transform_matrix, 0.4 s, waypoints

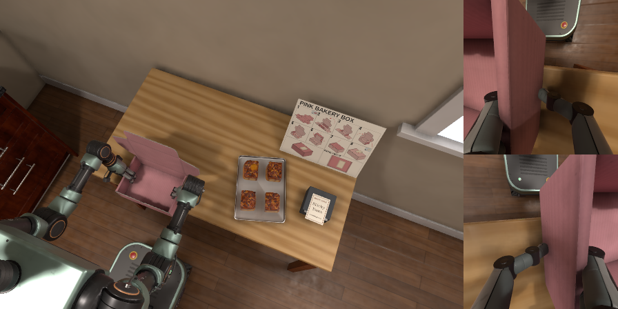R 456 -136 823, -9 28 -96, 0 96 28, 2, tips 0 4 138, 12 23 146, -12 23 145. L 451 131 821, -8 -29 -95, -3 96 -29, 2, tips 0 4 140, 12 -16 146, -12 -16 146. Base. Camera 213 -458 2208, 35 14 -93, 38 -93 1
right matrix: -0.996 0.004 -0.086 0.456 -0.020 0.959 0.282 -0.136 0.083 0.282 -0.956 0.823; gripper: 0.002; thumb: 0.000 0.004 0.138; index: 0.012 0.023 0.146; middle: -0.012 0.023 0.145
left matrix: -0.996 -0.027 -0.079 0.451 -0.003 0.956 -0.292 0.131 0.084 -0.291 -0.953 0.821; gripper: 0.002; thumb: 0.000 0.004 0.140; index: 0.012 -0.016 0.146; middle: -0.012 -0.016 0.146
base: 0.000 0.000 0.000

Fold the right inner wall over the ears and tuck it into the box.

right matrix: -0.994 0.019 -0.105 0.455 -0.012 0.959 0.284 -0.135 0.106 0.284 -0.953 0.818; gripper: 0.000; thumb: 0.000 0.016 0.130; index: 0.012 0.000 0.138; middle: -0.012 0.001 0.138
left matrix: -0.995 -0.037 -0.097 0.450 -0.008 0.959 -0.285 0.129 0.104 -0.282 -0.954 0.819; gripper: 0.000; thumb: 0.000 -0.011 0.130; index: 0.012 0.007 0.136; middle: -0.012 0.007 0.136
